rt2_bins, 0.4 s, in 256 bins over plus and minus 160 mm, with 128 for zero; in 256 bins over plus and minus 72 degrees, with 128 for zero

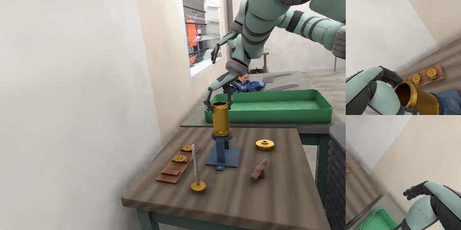R 540 -278 294, 0 0 -100, 100 0 0, 81, tips 13 -10 103, 18 89 104, 3 90 105. L 541 19 177, 0 1 -100, -93 -36 0, 43, tips 13 -12 104, 18 -68 105, 3 -68 105. Camera 459 694 391, 32 -89 -31, -95 -29 -14

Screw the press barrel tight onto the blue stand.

0 128 128 128 128 128 128 0 128 128 128 128 128 128 128 128 128 127 128 128 128 128 52 165 128 126 127 127 130 128 129 129 127
